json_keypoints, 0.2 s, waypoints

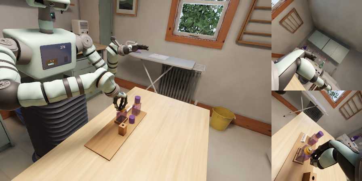R 535 -32 122, -1 -1 -100, 39 92 -1, 6, tips 12 29 105, 21 47 106, 5 47 104. L 515 177 375, 77 -63 7, -61 -77 -19, 81, tips 13 10 103, 18 -89 104, 3 -89 105. Camera 820 -515 518, -35 81 -46, 89 44 10
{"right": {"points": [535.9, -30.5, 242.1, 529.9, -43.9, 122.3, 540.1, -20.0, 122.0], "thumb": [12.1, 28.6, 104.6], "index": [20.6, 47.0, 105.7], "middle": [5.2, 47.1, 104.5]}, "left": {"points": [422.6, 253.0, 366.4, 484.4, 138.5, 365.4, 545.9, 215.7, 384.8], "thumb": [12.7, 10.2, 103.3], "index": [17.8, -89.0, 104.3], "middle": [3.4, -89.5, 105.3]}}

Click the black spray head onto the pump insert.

{"right": {"points": [532.2, -0.4, 249.7, 526.1, -9.2, 129.8, 536.8, 7.7, 129.7], "thumb": [14.1, 39.3, 101.4], "index": [19.0, 40.2, 103.4], "middle": [4.9, 43.5, 103.0]}, "left": {"points": [422.7, 253.4, 366.4, 484.4, 138.8, 365.3, 546.0, 216.0, 384.7]}}
